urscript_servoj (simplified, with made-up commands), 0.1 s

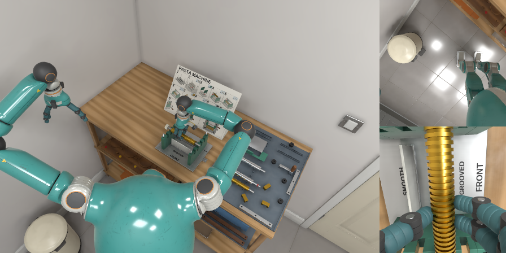R joints 97 60 -71 104 -82 91 102, 456 -155 141, -1 0 -100, -81 59 0, 18, tips 0 -17 144, 12 18 146, -12 18 146. L joints 150 93 -98 102 -52 115 -46, 331 330 408, 0 0 -100, 0 -100 0, 126, tips 0 75 145, 12 -74 147, -12 -74 147. Torso joints 469. Base. Camera -384 -96 1249, 63 -7 -78, -4 -100 6
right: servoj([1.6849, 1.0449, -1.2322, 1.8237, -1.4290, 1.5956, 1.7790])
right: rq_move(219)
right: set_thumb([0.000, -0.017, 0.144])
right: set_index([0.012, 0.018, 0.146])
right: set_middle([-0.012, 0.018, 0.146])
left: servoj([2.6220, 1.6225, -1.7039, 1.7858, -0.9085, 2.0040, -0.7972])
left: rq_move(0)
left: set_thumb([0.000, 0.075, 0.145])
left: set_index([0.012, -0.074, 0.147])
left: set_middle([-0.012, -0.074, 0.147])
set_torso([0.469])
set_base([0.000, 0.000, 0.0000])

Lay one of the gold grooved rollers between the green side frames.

right: servoj([1.6657, 1.0374, -1.2417, 1.8262, -1.4499, 1.5780, 1.7818])
right: rq_move(249)
right: set_thumb([0.000, 0.012, 0.128])
right: set_index([0.012, -0.007, 0.135])
right: set_middle([-0.012, -0.008, 0.134])
set_base([0.000, 0.000, 0.0001])
